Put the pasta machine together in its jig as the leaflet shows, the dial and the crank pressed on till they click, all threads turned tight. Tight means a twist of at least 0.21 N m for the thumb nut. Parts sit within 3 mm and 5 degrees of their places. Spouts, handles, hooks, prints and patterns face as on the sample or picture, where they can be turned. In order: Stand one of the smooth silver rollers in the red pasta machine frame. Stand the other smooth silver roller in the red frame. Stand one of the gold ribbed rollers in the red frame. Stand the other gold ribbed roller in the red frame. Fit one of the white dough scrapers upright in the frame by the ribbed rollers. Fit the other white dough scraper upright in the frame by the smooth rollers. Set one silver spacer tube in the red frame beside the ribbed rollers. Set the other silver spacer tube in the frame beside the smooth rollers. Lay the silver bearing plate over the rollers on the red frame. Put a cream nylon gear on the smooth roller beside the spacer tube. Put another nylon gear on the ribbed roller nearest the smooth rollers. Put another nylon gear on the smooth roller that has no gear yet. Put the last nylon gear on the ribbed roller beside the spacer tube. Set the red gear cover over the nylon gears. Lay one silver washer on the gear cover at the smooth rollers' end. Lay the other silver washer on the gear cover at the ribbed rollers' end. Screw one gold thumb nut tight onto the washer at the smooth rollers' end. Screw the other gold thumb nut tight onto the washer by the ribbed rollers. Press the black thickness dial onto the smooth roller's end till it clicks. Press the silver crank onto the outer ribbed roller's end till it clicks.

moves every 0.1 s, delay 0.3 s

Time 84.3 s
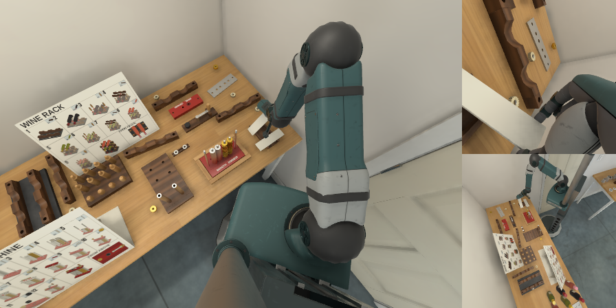C569 R544700380538589525441502581025t515518624i515574625m506544567e545564323 E518569

R486475491494506507500
R488481493495505505500
R493489496497503503500
hold
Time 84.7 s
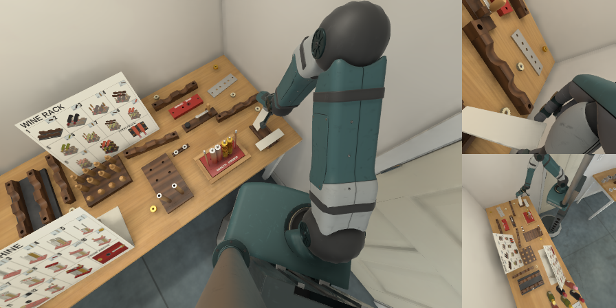C569 R539687376530594514449504586025t515518624i515574625m506544567e544552313 E518569

hold
hold
R503490498500501500500
R507479495
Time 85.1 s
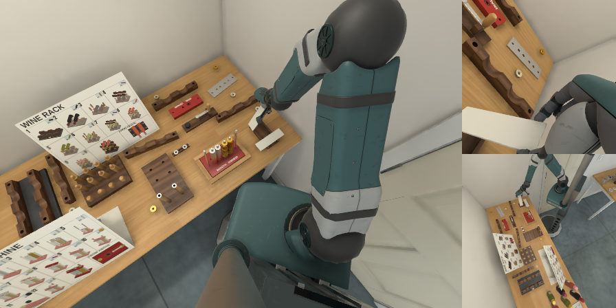C569 R536683374527596509452505588025t515518624i515574625m506544567e543550311 E518569

R516471488500503500500
R525469481500506500500
R531466478500507500500
R534465476499508500500
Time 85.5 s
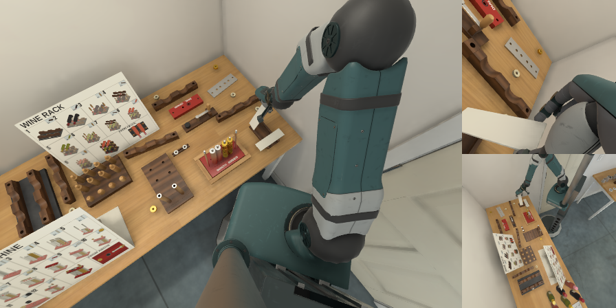C569 R538678373527596509453505588025t515519624i515574625m506544567e545544305 E518569

R534464475499508500500
R535464475500509500500
R535464475500509500500
R535464474499509500500
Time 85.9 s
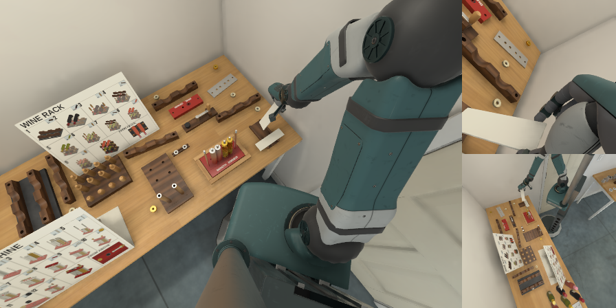C569 R550664364527596506463505593025t515518624i515574625m506544567e551533289 E518569

R535465474499510500500
R536465473500510499500
R536465473500510499500
R535464472499511500500
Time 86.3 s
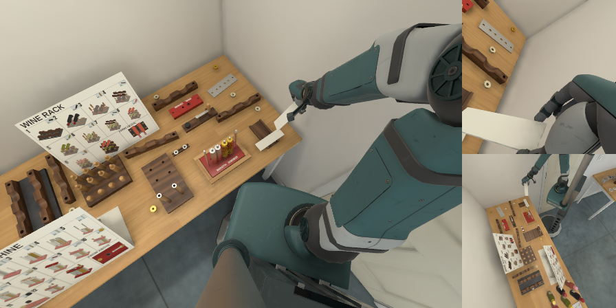C569 R563649353528596502475505597025t515518624i515574625m506544567e553526268 E518569

R534465473499511500500
R532468475499511500500
R526475480499509500500
R520482485500507499500
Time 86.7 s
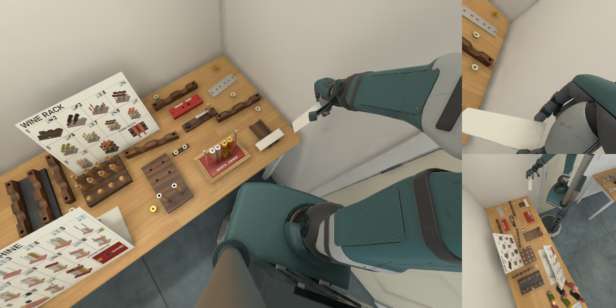C569 R576635342528596498490505599025t515518624i515574625m506544567e550525248 E518569

R512490492
R506496497
R503500499499500500500
R502500500
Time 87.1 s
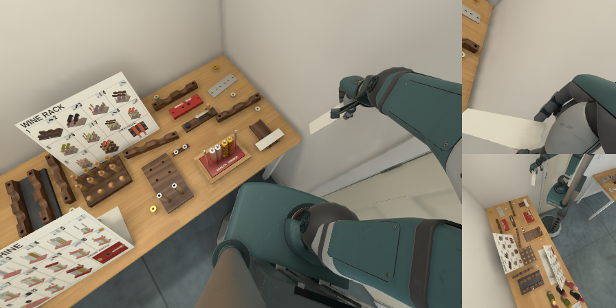C569 R585626334528596495501504600025t515518624i515574625m506544567e546526238 E518569

hold
hold
R500500500 B498500504
B494500510
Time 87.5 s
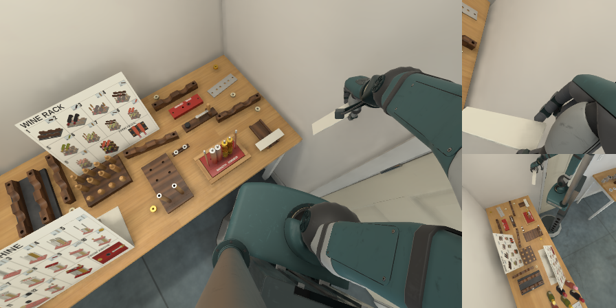C569 R586625334528596494501505600025t515519624i515574625m506544567e546526238 E518569

B490500518
B486500526
B481499533
R499500500 B477499540
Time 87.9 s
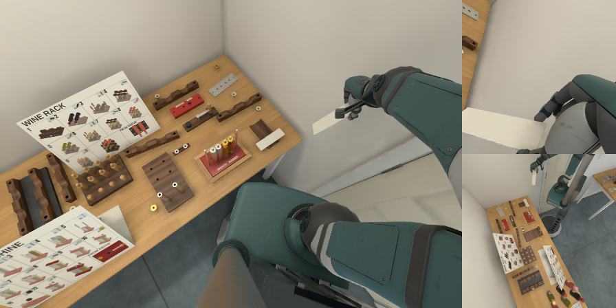C569 R586625334528596494501505600025t515519624i515574625m506544567e545526238 E518569

B473499546
B470499552
B467498559
B464498565
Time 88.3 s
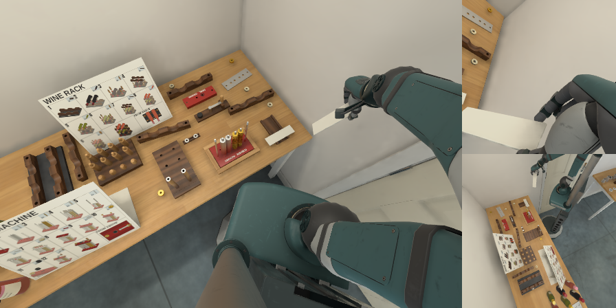C569 R585625334528596494501505600025t515519624i515574625m506544567e545526237 E518569

B460497569
B458497573
B456497577
B454497580
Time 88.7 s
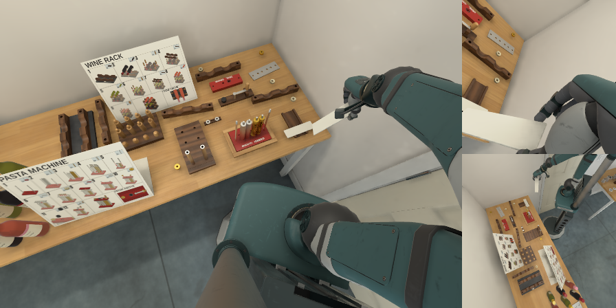C569 R585625334528596494501505600025t515519624i515574625m506544567e545526236 E518569

R500500501 B452496583
B451496586
B450496587
B449496587
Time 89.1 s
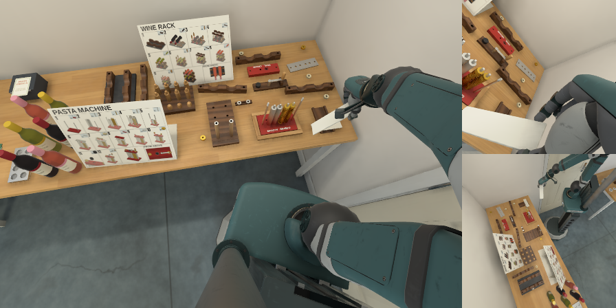C569 R585625334528596494501505600025t515519624i515574625m506544567e545526236 E518569

B450495588
B450495588
B451495586
B451496582
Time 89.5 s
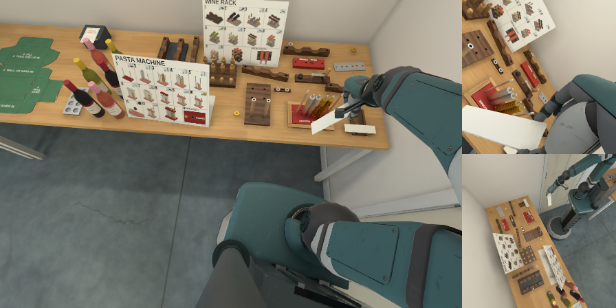C569 R585625334528596495501505600025t515519624i515574625m506544567e545526236 E518569

B453496580
Rt499505500 B455496578
B457496576
B459497570
